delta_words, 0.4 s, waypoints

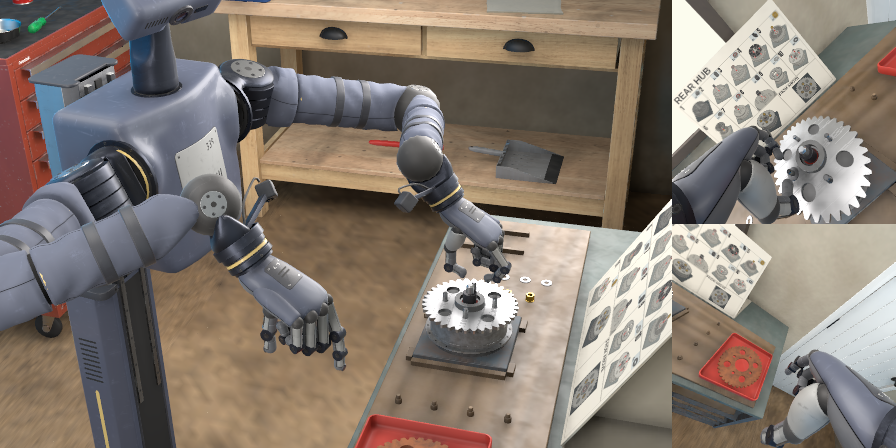R -66 724 1003, 0 100 0, 91 0 -42, 56, tips 15 -1 125, 15 95 126, 6 44 74, -10 40 65, -22 39 59. L 196 859 1373, 0 100 0, -90 0 44, 16, tips 17 -25 107, 18 -69 107, 6 -43 69, -10 -41 60, -22 -39 54. Base. Camera 1826, -2 48 88, 100 4 0

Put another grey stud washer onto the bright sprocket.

R right 0 open 1i500500500m500500499r500500500l501500500 L right 17 up 29 away 37 cw 4 open 1t500501499i499500500m500499505r500500504l501500503 B500500500
